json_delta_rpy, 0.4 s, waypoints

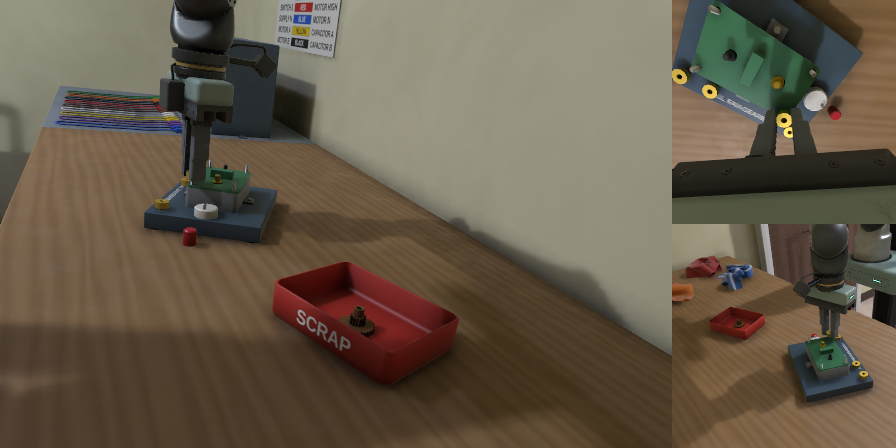R 570 308 76, 0 0 -100, 21 -98 0, 16. Camera 449 -385 256, 42 85 -32, 91 -40 14

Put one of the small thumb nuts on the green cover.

{"arm": {"position": {"x": 0.0, "y": 0.0, "z": -5.0}, "grip": 0.00}}
